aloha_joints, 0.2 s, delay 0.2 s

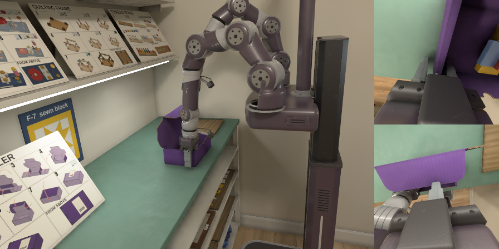R joints -29 14 29 100 -15 26 42, 423 -15 228, 21 -1 -98, 1 -100 1, 0. L joints -11 32 55 85 -11 3 22, 385 128 22, 7 0 -100, 0 -100 0, 40. Torso joints 818. Base. Camera -45 1172 561, 36 -88 -31, -93 -36 -8
[-0.195, 0.554, 0.968, 1.489, -0.191, 0.059, 0.382, 0.43, -0.510, 0.253, 0.511, 1.752, -0.259, 0.458, 0.726, 0.00, 0.818, 0.000, 0.000, 0.000]

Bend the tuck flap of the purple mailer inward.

[-0.083, 0.485, 0.949, 1.487, 0.550, 0.281, -0.459, 0.43, -0.400, 0.142, 0.496, 1.828, -0.090, 0.478, 0.265, 0.16, 0.822, 0.000, 0.000, 0.000]
